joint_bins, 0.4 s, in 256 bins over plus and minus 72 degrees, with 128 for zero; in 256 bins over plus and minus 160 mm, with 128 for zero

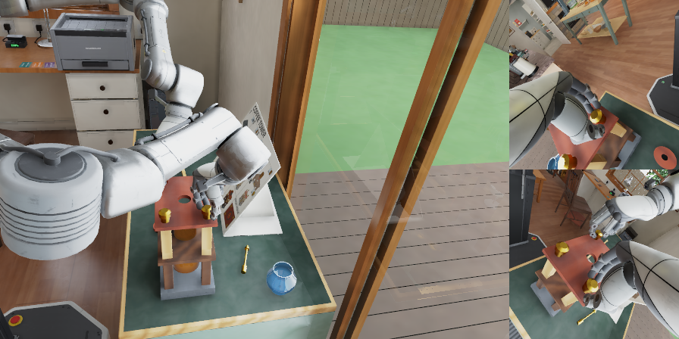R joints 67 56 -70 95 117 -65 -70, 607 -181 286, 2 0 -100, -37 93 0, 31, tips 15 27 134, 25 74 136, 7 75 136, -11 43 71. L joints 89 38 -96 107 116 -38 -48, 512 -36 285, 0 1 -100, 44 90 1, 30, tips 15 -28 134, 26 -73 135, 7 -74 135, -11 -44 70. Torso joints 922. Base. Camera 518 -844 866, 23 79 -57, 97 -21 9

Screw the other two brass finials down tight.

131 121 128 118 131 110 106 76 128 128 128 128 128 128 128 128 128 128 128 128 143 127 103 138 106 159 172 73 128 128 128 128 128 128 128 128 128 128 128 128 129 128 128 128
